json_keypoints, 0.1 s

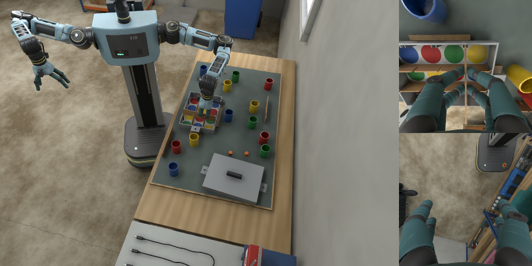R 296 -370 232, 0 0 -100, 0 100 0, 112, tips 19 -66 131, 19 66 131, -19 66 131, -19 -66 131. L 456 356 91, -4 -6 -100, 93 -36 -1, 0, tips 19 7 131, 19 -7 132, -19 -6 130, -19 8 130. Base. Camera 1359 204 1135, -60 8 -80, 13 99 1
{"right": {"points": [296.7, -370.0, 351.9, 296.5, -435.7, 231.8, 296.5, -304.0, 231.9], "thumb": [18.6, -65.8, 131.2], "index": [18.6, 65.7, 131.2], "middle": [-18.6, 65.7, 131.2], "ring": [-18.6, -65.7, 131.2]}, "left": {"points": [460.1, 363.5, 210.7, 465.1, 352.5, 90.9, 446.5, 359.8, 91.1], "thumb": [18.6, 6.8, 130.9], "index": [18.6, -6.5, 131.5], "middle": [-18.6, -6.1, 130.5], "ring": [-18.6, 7.5, 130.3]}, "base": [0.0, 0.0, 0.000]}

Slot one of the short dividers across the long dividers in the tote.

{"right": {"points": [296.3, -370.1, 351.9, 296.3, -435.8, 231.8, 296.2, -304.1, 232.0]}, "left": {"points": [460.3, 365.9, 208.1, 465.9, 355.5, 88.3, 447.3, 362.7, 88.4], "thumb": [18.6, -6.5, 124.1], "index": [18.6, 14.9, 119.5], "middle": [-18.6, 11.8, 120.1], "ring": [-18.6, -9.9, 120.8]}}
